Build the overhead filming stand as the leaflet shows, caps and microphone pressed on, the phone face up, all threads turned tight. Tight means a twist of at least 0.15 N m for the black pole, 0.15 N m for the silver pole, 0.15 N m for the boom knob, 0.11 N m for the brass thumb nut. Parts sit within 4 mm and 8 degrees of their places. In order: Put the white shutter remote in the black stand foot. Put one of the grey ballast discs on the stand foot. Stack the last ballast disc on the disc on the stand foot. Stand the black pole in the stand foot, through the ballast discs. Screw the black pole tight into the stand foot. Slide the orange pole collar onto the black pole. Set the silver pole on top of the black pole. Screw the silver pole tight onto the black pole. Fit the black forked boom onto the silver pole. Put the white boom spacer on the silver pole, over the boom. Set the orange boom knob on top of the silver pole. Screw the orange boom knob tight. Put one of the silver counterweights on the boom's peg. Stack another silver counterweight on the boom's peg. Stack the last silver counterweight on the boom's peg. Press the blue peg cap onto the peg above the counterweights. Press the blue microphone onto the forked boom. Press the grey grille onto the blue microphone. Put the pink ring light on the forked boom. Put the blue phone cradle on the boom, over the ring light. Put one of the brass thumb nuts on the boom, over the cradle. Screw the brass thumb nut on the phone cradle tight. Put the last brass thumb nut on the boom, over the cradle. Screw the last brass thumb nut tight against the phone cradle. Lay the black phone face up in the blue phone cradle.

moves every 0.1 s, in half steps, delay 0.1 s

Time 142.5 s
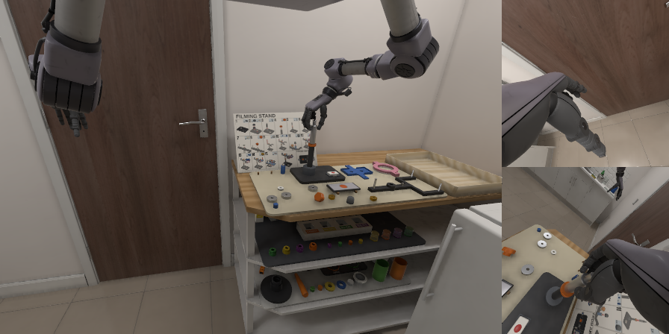C522 R573552501500600501404501472028t515525625i522568625m505568625r489540566l473538559e618487433 L354545455500600500544500410096t515512623i526395624m505394625r484394622l460398603e417503372

R500500500497468500500
hold
hold
Rt500501500
Rt500505500i500496500m500496500
Rt500506500m500495500
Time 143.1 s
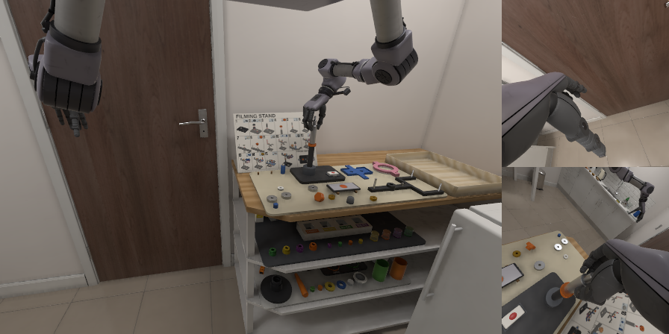C522 R573552501500600500413500451028t515525625i522568625m505568625r489540566l473538559e609492438 L354545455500600500544500410096t515512623i526395624m505394625r484394622l460398603e417503372

Ri500495500
Rt500500499i500495500m500495500
Ri500495500m500495500
Ri500495500m500501500
Rt500507499i500499499m500499499
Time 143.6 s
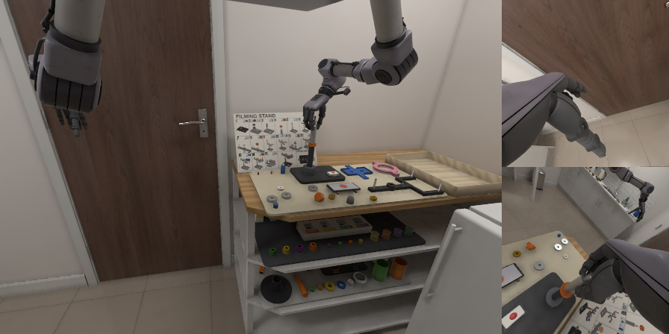C522 R573552501500600500413500451020t515526624i522562626m505562626r489540566l473538559e609492438 L354545455500600500544500410096t515512623i526395624m505394625r484394622l460398603e416503372

Rt501515497i500497499m500496498r500500497l500500498
Rt501518496i500495498m500492497
R500500500500502500500t501514496m500494497r500500497l500500497
R497500500500528500500i499493498m500493498r500500497
R497500500500566500500r500500497l500500498
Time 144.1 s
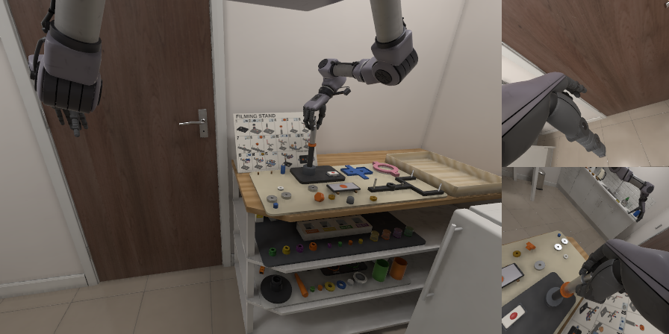C522 R573552501500600500412500453017t515529624i522562625m505562625r489540563l473538557e611491437 L354545455500600500544500410096t515512623i526395624m505394625r484394622l460398603e416503372

R500500500500596500500m500494498l500500498
R500502500500610500500t502514496r500500497l500500498
R500502500501608502500t502516496i499493498m500493497l500500498
R500502500503598500500t502517495i499492497m500492496r500501497l500501498
R498500501503592500500t502518495i499491497l500501498
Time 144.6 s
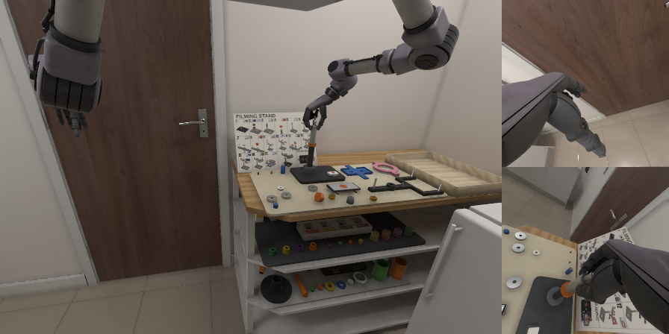C522 R573552501501600499407501538017t515530624i522562625m505562625r489540559l473538554e629479423 L354545455500600500544500410096t515512623i526395624m505394625r484394622l460398603e416503372

R498500501503592500500r500501498
R498500501503596500500m500491497r500501498l500501498
R500500503503602500500r500501499
R500500503503612500500
R501500502502616499500
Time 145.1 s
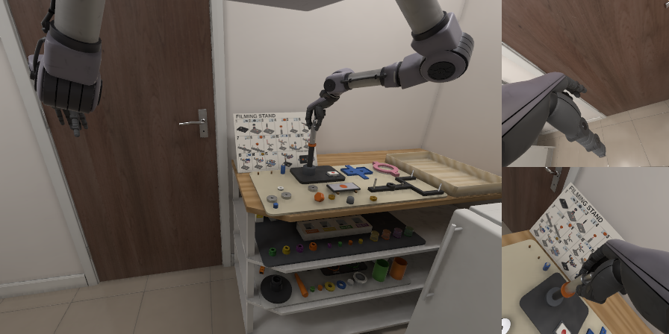C522 R573552501500600499460501592017t514530624i522561625m505562625r488542556l472539551e622490409 L354545455500600500544500410096t515512623i526395624m505394625r484394622l460398603e416503372

R501500502500614497500t504518494m500491496r500501500l500501500
R501500502500616497500
R501500502500618497500
R501500502499612498500
R501500502499602498500
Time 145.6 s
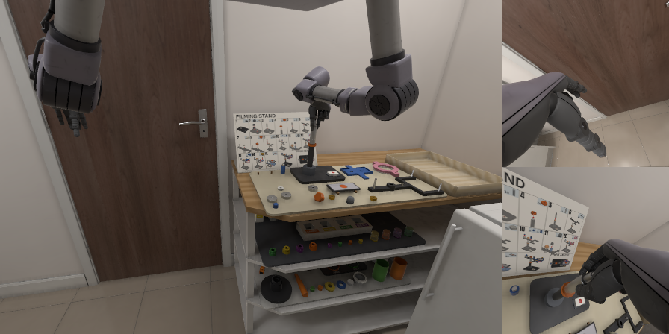C522 R573552502499600501567500574017t515530624i522562625m505562625r488543556l472540551e582514407 L354545455500600500544500410096t515512623i526395624m505394625r484394622l460398603e417503372

R500500500499566496500
R500498500499528496500
hold
hold
R500500500t501511497i500494498m500495498
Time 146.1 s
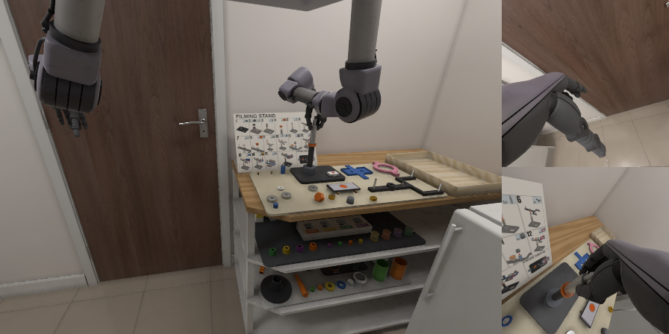C522 R573552502500600501590500543017t515530624i522561625m505561625r488543556l472540551e574515413 L354545455500600500544500410096t515512623i526395624m505394625r484394622l460398603e417503372

R500500500500494500500t500502500i500499500m500499500
R500500500498462501500t500499500i500501500m500501500
R500500500498424501500
R499500498500398500500t500499500i500501500m500501500
R499500498500390500500i500501500m500501500
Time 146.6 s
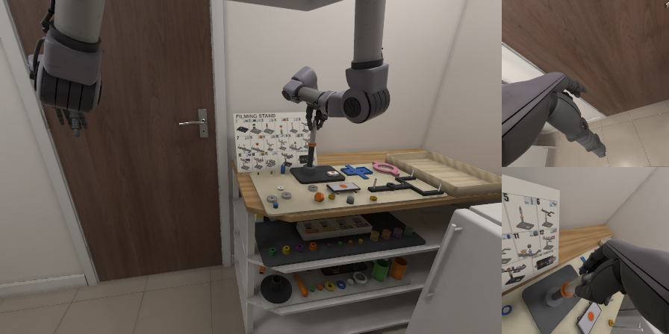C522 R573552502500600500569500573021t516527624i522563625m505563625r488543556l472540551e586513405 L354545455500600500544500410096t515512623i526395624m505394625r484394622l460398603e416503372

R499500498500388500500t500497500i500504500m500504500
R499500498501384502500
R499500498500384503500
R500498497500386503500i500502500m500502500r500498504l500499503
R502498499500396503500t500501500r500499505l501498505
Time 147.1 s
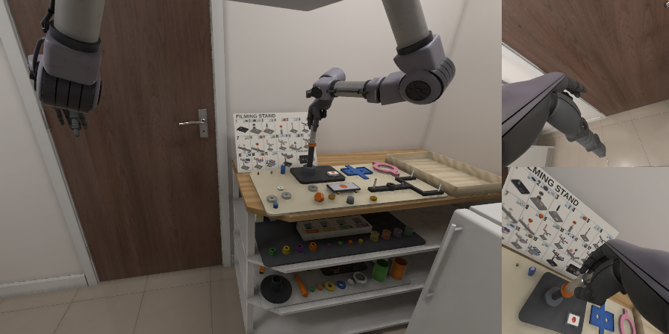C522 R572553501501600500482501598027t515524625i522567625m505567625r488543556l472540551e614498405 L354545455500600500544500410096t515512623i526395624m505394625r484394622l460398603e416503372

R502500499500404503500r500499505l501498506
R503500500498410501500r500499505l500499505
R503498500498412501500r500499505
R501498502498408501500r500499504l500500502
R500498500498398501500
